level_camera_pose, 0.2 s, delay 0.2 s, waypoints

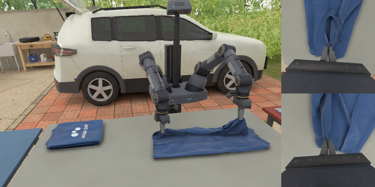R 99 676 1047, 0 100 0, 34 0 -94, 4. L 557 602 1038, 1 100 -8, -10 8 99, 4. Base. Camera 747, -2 38 93, 100 5 0
R525669512500600500534500406004 L639651509501600492490508599004 B500500500

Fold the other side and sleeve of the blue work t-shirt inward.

R522665518500600500533500406000 L638644521501600491491509599001
